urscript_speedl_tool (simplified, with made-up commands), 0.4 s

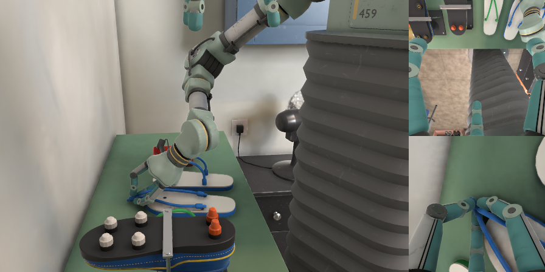R -171 454 761, -67 73 9, 73 68 -10, 7, tips 0 -12 146, 10 3 146, -11 7 148. L 22 16 530, 0 100 0, -59 0 81, 142, tips 0 82 147, 71 -41 147, -71 -41 147. Base. Camera 1257, 0 36 93, 100 0 0

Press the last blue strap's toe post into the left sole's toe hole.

right: speedl(in_tool([0.000, 0.000, -0.001, 0.00, 0.00, 0.00]), a=5)
right: rq_move(255)
right: set_thumb([0.000, 0.000, 0.000])
right: set_index([0.000, 0.000, 0.000])
right: set_middle([0.000, 0.000, 0.000])
left: speedl(in_tool([0.000, 0.000, 0.000, 0.00, 0.00, 0.00]), a=5)
left: rq_move(0)
left: set_thumb([0.000, 0.000, 0.000])
left: set_index([0.000, 0.000, 0.000])
left: set_middle([0.000, 0.000, 0.000])
set_base([0.000, 0.000, 0.000])
